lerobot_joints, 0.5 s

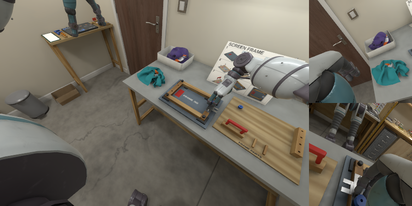R joints 108 26 -96 64 123 -92 -117, 757 -104 65, 0 4 -100, -88 47 2, 26, tips 21 35 153, 34 81 154, 9 82 155. L joints 37 80 27 119 82 -95 24, 542 517 445, 0 0 -100, -100 0 0, 119, tips 21 13 152, 30 -130 154, 6 -130 154. Torso joints 451. Base. Camera 198 35 600, 55 29 -79, 46 -89 0
{"right_j1.pos": 107.6, "right_j2.pos": 26.0, "right_j3.pos": -96.4, "right_j4.pos": 63.8, "right_j5.pos": 122.7, "right_j6.pos": -92.5, "right_j7.pos": -117.2, "right_grip.pos": 22, "right_thumb_x.pos": 21.4, "right_thumb_y.pos": 34.8, "right_thumb_z.pos": 153.0, "right_index_x.pos": 33.5, "right_index_y.pos": 81.2, "right_index_z.pos": 154.5, "right_middle_x.pos": 8.8, "right_middle_y.pos": 82.0, "right_middle_z.pos": 154.8, "left_j1.pos": 36.7, "left_j2.pos": 79.6, "left_j3.pos": 27.4, "left_j4.pos": 119.2, "left_j5.pos": 82.1, "left_j6.pos": -95.1, "left_j7.pos": 24.1, "left_grip.pos": 100, "left_thumb_x.pos": 21.4, "left_thumb_y.pos": 13.5, "left_thumb_z.pos": 151.9, "left_index_x.pos": 29.9, "left_index_y.pos": -129.6, "left_index_z.pos": 153.6, "left_middle_x.pos": 5.7, "left_middle_y.pos": -130.1, "left_middle_z.pos": 154.5, "t1.pos": 450.7, "forward.pos": 0.0, "left.pos": 0.0, "turn_left.pos": 0.0}

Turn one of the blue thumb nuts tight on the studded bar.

{"right_j1.pos": 111.0, "right_j2.pos": 17.2, "right_j3.pos": -103.3, "right_j4.pos": 61.7, "right_j5.pos": 108.5, "right_j6.pos": -108.4, "right_j7.pos": -155.5, "right_grip.pos": 15, "right_thumb_x.pos": 21.4, "right_thumb_y.pos": 38.8, "right_thumb_z.pos": 153.0, "right_index_x.pos": 33.5, "right_index_y.pos": 76.2, "right_index_z.pos": 154.5, "right_middle_x.pos": 8.8, "right_middle_y.pos": 76.0, "right_middle_z.pos": 154.8, "left_j1.pos": 36.8, "left_j2.pos": 79.8, "left_j3.pos": 27.3, "left_j4.pos": 119.2, "left_j5.pos": 82.3, "left_j6.pos": -94.9, "left_j7.pos": 24.3, "left_grip.pos": 100, "left_thumb_x.pos": 21.4, "left_thumb_y.pos": 13.5, "left_thumb_z.pos": 151.9, "left_index_x.pos": 29.9, "left_index_y.pos": -129.6, "left_index_z.pos": 153.6, "left_middle_x.pos": 5.7, "left_middle_y.pos": -130.1, "left_middle_z.pos": 154.5, "t1.pos": 449.9, "forward.pos": 0.2, "left.pos": 0.1, "turn_left.pos": 0.0}
